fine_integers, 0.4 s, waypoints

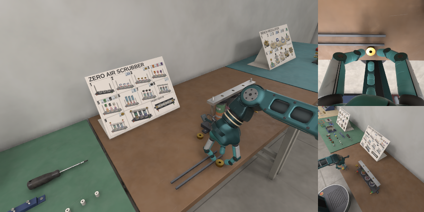R 349 48 844, 0 0 -100, -50 -87 0, 34, tips 0 -26 152, 22 13 152, -22 12 152. Base. Camera 109 435 1336, 72 -44 -53, -56 -82 -8
34867,4767,84405,30367,-8043,17,3418,0,-2564,15238,2213,1278,15234,-2164,1249,15247,0,0,0

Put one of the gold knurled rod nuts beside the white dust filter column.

34467,4806,81365,30365,-8042,18,3400,0,-2514,15261,2188,1275,15291,-2165,1304,15258,14,0,-2
